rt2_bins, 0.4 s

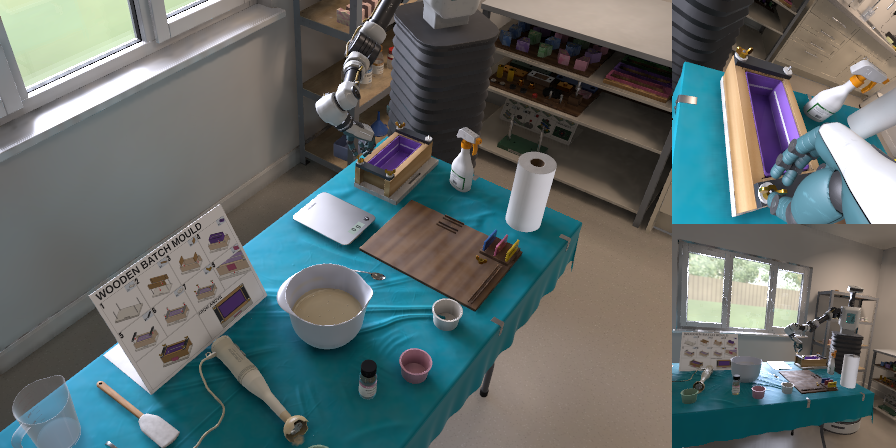R 420 -505 138, 0 0 -100, 5 100 0, 13, tips 15 33 124, 24 61 125, 6 61 125, -10 40 66, -22 39 59. Base. Camera 2084 -1157 1434, -70 24 -67, 32 95 0

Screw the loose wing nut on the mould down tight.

0 128 128 118 128 128 128 220 128 128 128 128 128 128 128 128 128 128 128 128 128 128 128 128 128 128
